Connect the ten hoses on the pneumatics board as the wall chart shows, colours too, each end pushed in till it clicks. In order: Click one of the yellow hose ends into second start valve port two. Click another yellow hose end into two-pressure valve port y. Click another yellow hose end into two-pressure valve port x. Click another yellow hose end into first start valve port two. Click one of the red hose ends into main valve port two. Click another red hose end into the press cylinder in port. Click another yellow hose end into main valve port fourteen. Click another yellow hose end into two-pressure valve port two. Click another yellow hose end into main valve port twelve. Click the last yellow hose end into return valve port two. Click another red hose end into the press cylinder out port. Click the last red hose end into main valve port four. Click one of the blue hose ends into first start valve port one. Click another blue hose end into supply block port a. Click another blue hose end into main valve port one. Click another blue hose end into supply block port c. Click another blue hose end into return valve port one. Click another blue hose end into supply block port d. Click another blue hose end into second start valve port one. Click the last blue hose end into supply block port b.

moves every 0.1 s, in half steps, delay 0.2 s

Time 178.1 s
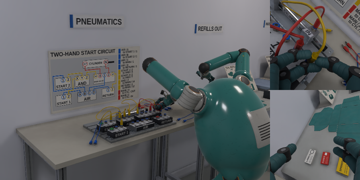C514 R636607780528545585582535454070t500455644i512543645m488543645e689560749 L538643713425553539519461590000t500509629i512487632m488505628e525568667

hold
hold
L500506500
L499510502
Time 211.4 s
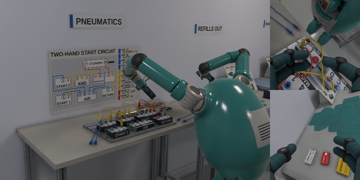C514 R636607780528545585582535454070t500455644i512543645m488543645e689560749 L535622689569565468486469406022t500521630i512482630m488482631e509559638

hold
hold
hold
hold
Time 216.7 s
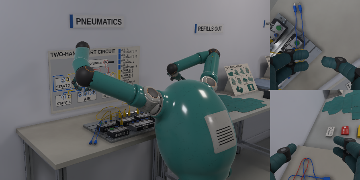C514 R580607764529545585582535454070t500455644i512543645m488543645e632560733 L433600639500600500402500520021t500520630i512482630m488482631e447567570

hold
hold
hold
hold
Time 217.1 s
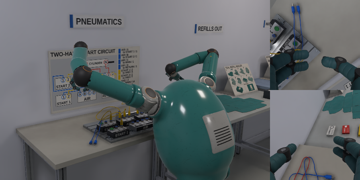C514 R578607764528545585582535454070t500455644i512543645m488543645e631560732 L431600639500600500402500520021t500520630i512482630m488482631e445567570

R485508503496500507500t500506495i500492490m500492490
R466518506491500513500t500511489i500488485m500488485
R457522508485500524500t500512486i500489487m500489487
R452524507479500534500t500509491i500490494m500490494
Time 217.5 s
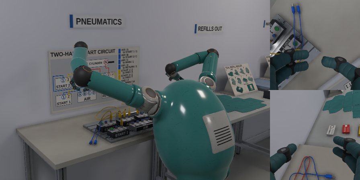C514 R577607764528547584581536454066t500457643i512540643m488540643e630560733 L431600639500600500402500520021t500520630i512482630m488482631e445567570

R448528508473500540500i500490498m500490498
R444532510468502544500t500503499m500489500
R440532512464504545500t500504500i500494500m500495500
R436534514461504546500t500505500i500495500m500496500
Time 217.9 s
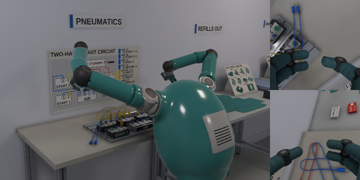C514 R566613765515563576571546447038t500470630i512526631m488526631e629561734 L431600639500600500402500520021t500520630i512482630m488482631e445567570

R434536512460506544500t500508500i500497500
R436536514458508543500t500504499i500499499m500498499
R436538514455510540500t500508496i500495497m500493497
R436540514453512539500t500500499i500499500m500499500
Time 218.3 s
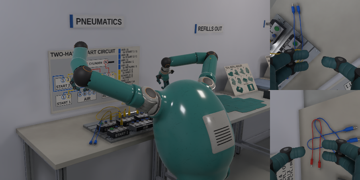C514 R552621768493583555552550431026t500476630i512519631m488519631e630565735 L431600639500600500402500520021t500520630i512482630m488482631e445567570

R436542514452512535500t500504499i500495499m500496499
R436542514450512534500t500500502i500502501m500503501
R437542515448510530500t500500502i500502501
R439544513448510527500m500503501
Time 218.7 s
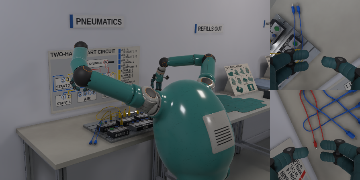C514 R538630770471592526532535412018t500480628i512516630m488516630e627570739 L431600639500600500402500520021t500520630i512482630m488482631e445567570

R439546513448512524500
R441546513448510521500
R448542511452508517500e442554519
R457540508460506513500
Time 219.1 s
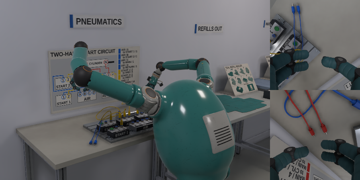C514 R524639772454588494520503402020t500481630i512518630m488518630e618578744 L431600639500600500402500520021t500520630i512482630m488482631e445567570

R464538506472504508500
R472536505486502504500e469548505
R483522501495502503500
hold
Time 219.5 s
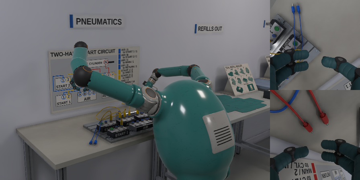C514 R514647774445579472517477404020t500481630i512518630m488518630e605590747 L431600639500600500402500520021t500520630i512482630m488482631e445567570

R500500500500500500500
hold
hold
R502524501501498498500
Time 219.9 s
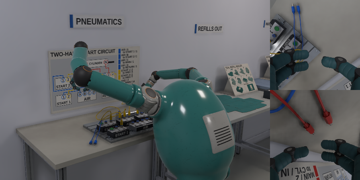C514 R512651774443576469516473405020t500481630i512518630m488518630e603594748 L431600639500600500402500520021t500520630i512482630m488482631e445567570

R504546501501496498500e499534502
R503548500
R502534501
R500522500
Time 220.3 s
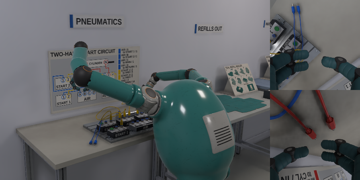C514 R512655774445577468517474405020t500481630i512518630m488518630e603598748 L431600639500600500402500520021t500520630i512482630m488482631e445567570

R500516500
R500508500
hold
hold
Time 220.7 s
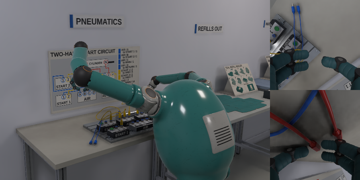C514 R512661774445577468518474405020t500481630i512518630m488518630e602601748 L431600639500600500402500520021t500520630i512482630m488482631e445567570

Rt500506500i500495500m500495500
hold
Ri500495500m500495500
Rt500503500i500495500m500495500
Rt500503500i500495500m500495500
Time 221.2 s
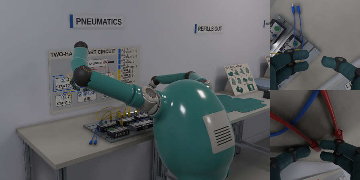C514 R512661774444577469518474405013t500485629i512515631m488515631e603601748 L431600639500600500402500520021t500520630i512482630m488482631e445567570

Ri500499500m500495500
Rt500498500m500495500
Rm500495500
Rt500503498i500497498m500498499
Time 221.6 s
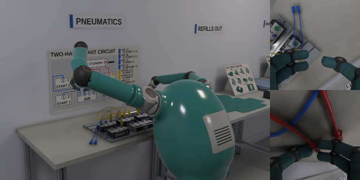C514 R512661774445577468518474405006t500487630i512512631m488510631e602601748 L431600639500600500402500520021t500520630i512482630m488482631e445567570

Rt500512493i500491495m500493495
Rt500518488i500486492m500489492
Rt500517488i500484491
Rt500515489i500483490
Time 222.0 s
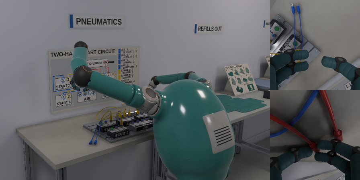C514 R512661774445577468518474405003t500488629i512512630m488505629e602601748 L431600639500600500402500520021t500520630i512482630m488482631e445567570

Rt500515489i500482490m500495497
Rt500517488i500480489m500493496
hold
hold
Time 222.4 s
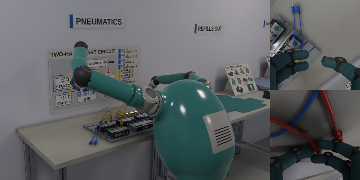C514 R512661774445577468518474405000t500490628i512513630m488499625e602601748 L431600639500600500402500520021t500520630i512482630m488482631e445567570

hold
Rt500517488i500479488m500493496
hold
hold
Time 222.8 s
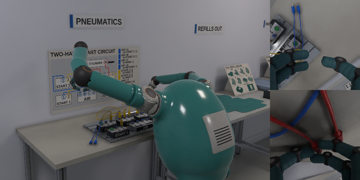C514 R512661774445577468518474405000t500491629i512513631m488499626e602601748 L431600639500600500402500520021t500520630i512482630m488482631e445567570

hold
Rt500518487i500478487m500493495
hold
R500498500
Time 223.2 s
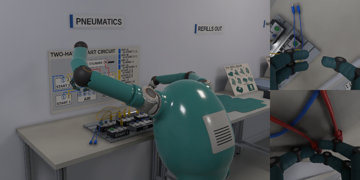C514 R512661774445577468518474405000t500491629i512513631m488498627e602601748 L431600639500600500402500520021t500520630i512482630m488482631e445567570

R498490499
R498480499t500517488
R500468500t500513491i500480489m500496497
R500458500t500510493i500483491m500499498
R500448500t500508495i500485493m500500499
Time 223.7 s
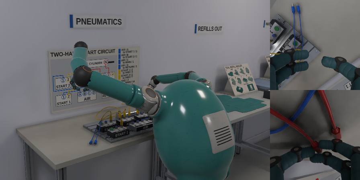C514 R512659774445577468518474405000t500491629i512513632m488498627e603600748 L431600639500600500402500520021t500520630i512482630m488482631e445567570

R500442500503498503500e507468498
R502434501508496506500i500485492e513462498
R504420501515492510500
R507402501521490513500
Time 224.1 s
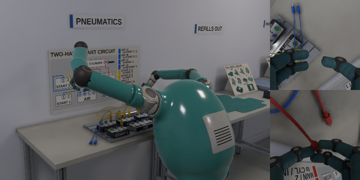C514 R512649774444577469518475405000t500491630i512513632m488499627e604595748 L431600639500600500402500520021t500520630i512482630m488482631e445567570

R510396503522490511500
R515394505522490511500e530454489 Le500500500
R520396507524490512500e532454488
R523394509524490512500
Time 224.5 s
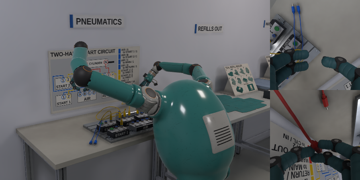C514 R514629775440576476526490404000t500491630i512513632m488499627e610587747 L431600639500600500402500520021t500520630i512482630m488482631e445567570

R526398512522490511500
R529398512522490511500
R534400513523492509500e523464485
R538402514525492508500
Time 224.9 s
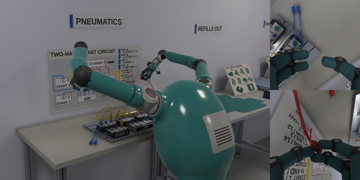C514 R518606777435574484533509406000t500491630i512513632m488499627e616579744 L431600639500600500402500520021t500520630i512482630m488482631e445567570

R541404517525492508500
R545406518525492508500
R547406519525490508500
R550408519526492506500
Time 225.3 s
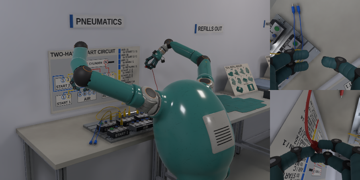C514 R526585780431572494537528412000t500491630i512513632m488499627e621572741 L431600639500600500402500520021t500520630i512482630m488482631e445567570

R553410519526492506500e513472482
R555412518527492505500
R557412517527492505500
R553414511527494505500
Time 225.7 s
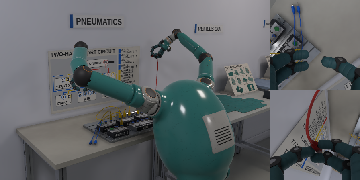C514 R537565784427568502541547422000t500491630i512513632m488499627e623567738 L431600639500600500402500520021t500520630i512482630m488482631e445567570

R532422490526494504500t500508495m500499499
R508434470524494502500
R495460472517496501500i500485491
R498484487
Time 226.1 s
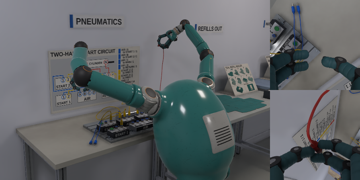C514 R548546786424564512543563435000t500491630i512513632m488499627e624561735 L431600639500600500402500520021t500520630i512482630m488482631e445567570

hold
hold
hold
hold
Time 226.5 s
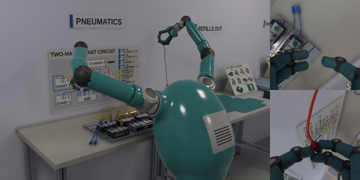C514 R548541782424563515544568441000t500491630i512513632m488499627e624559734 L431600639500600500402500520021t500520630i512482630m488482631e445567570

hold
hold
hold
hold
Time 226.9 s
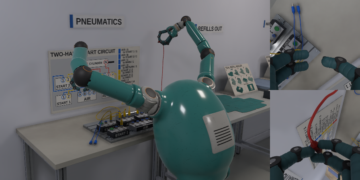C514 R547541782424563515544567440000t500491630i512513632m488499627e624559734 L431600639500600500402500520021t500520630i512482630m488482631e445567570

hold
hold
hold
hold
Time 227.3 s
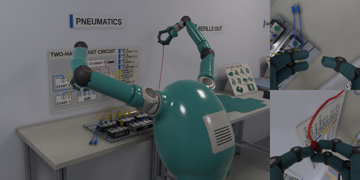C514 R547541782424563515544567440000t500491630i512513632m488499627e624559734 L431600639500600500402500520021t500520630i512482630m488482631e445567570

hold
hold
R464510480508494499500e504500498
R430520459515488497500
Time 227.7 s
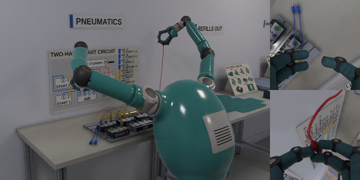C514 R547541782424563515544567440000t500491630i512513632m488499627e624559734 L431600639500600500402500520021t500520630i512482630m488482631e445567570

R414526450520486496500
R410528452521486497500
R410532455521486497500
R413534457520486496500e469498505
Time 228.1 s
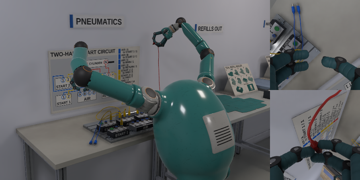C514 R535545775424563516549572450000t500491630i512513632m488499627e623560735 L431600639500600500402500520021t500520630i512482630m488482631e445567570

R411534456520486496500e463494503
R411532456520486496500i500484490m500498499e458496503
R411534456520486496500i500485491m500499499e452498504
R413536454520486496500e449496501
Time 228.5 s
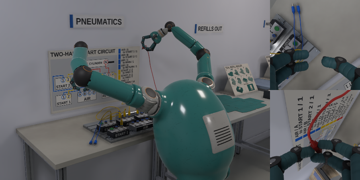C514 R518551767424563517555576465000t500491630i512513632m488499627e616560736 L431600639500600500402500520021t500520630i512482630m488482631e445567570

R413538454520486496500e446498499
R414534453520486496500e440496496
R415532451520486496500e437496494
R414532450520486496500e435496490
